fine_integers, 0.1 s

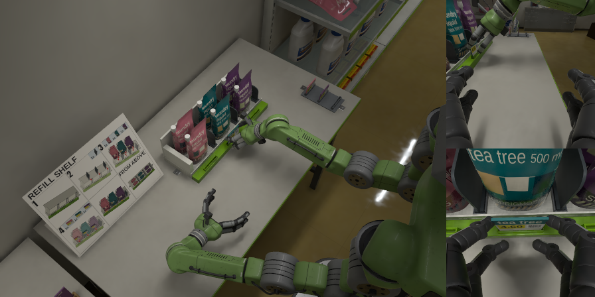R 704 -154 866, 67 -1 -74, -2 -100 0, 65, tips 18 -41 147, 18 40 147, -18 24 145, -18 -25 145. L 535 135 917, -1 -98 -21, -100 1 0, 124, tips 18 70 146, 18 -70 146, -18 -70 146, -18 70 147. Base. Camera 169 651 2195, 34 -45 -83, -80 -60 0
70425,-15390,86606,29222,-229,11287,6475,1831,-4063,14661,1842,4012,14651,-1842,2422,14462,-1842,-2496,14457,53467,13470,91712,13541,-13670,10960,12378,1818,6971,14630,1842,-7007,14637,-1842,-6999,14629,-1842,7020,14665,0,0,0

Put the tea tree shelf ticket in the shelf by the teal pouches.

70367,-15461,85726,29215,-235,11288,4975,1831,-2963,14561,1842,2411,14451,-1842,2237,14399,-1842,-2396,14457,53484,13485,91692,13539,-13670,10962,12380,1818,6971,14626,1842,-7078,14592,-1842,-7033,14618,-1842,7030,14621,12,5,0
